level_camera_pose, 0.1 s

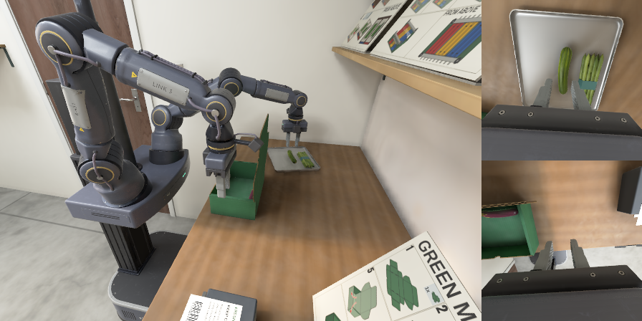R -46 359 475, 0 100 0, -22 0 -98, 30. L 255 474 990, 0 100 0, 100 0 6, 34. Base. Camera 1381, 0 50 87, 100 0 0
R488590369500600500478500402030 L564618498500600500600500506034 B500500500

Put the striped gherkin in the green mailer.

L564622498500600500600500506050
